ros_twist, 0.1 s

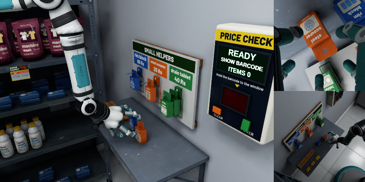R 606 -229 116, 76 -5 -64, 64 -4 77, 92, tips 0 -54 146, 51 -17 147, 32 44 147, -32 44 147, -52 -17 146. Base. Camera 119 -956 663, 54 74 -40, 80 -60 -3

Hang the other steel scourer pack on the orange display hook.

twist: {linear: {x: 0.010, y: 0.004, z: -0.005}, angular: {x: 0.00, y: 0.00, z: 0.00}}
gripper: {position: 0.092}
thumb: {thumb_x: 0.000, thumb_y: 0.000, thumb_z: 0.000}
index: {index_x: 0.000, index_y: 0.000, index_z: 0.000}
middle: {middle_x: 0.000, middle_y: 0.000, middle_z: 0.000}
ring: {ring_x: 0.000, ring_y: 0.000, ring_z: 0.000}
little: {little_x: 0.000, little_y: 0.000, little_z: 0.000}
cmd_vel: {linear: {x: 0.000, y: 0.000}, angular: {z: 0.00}}
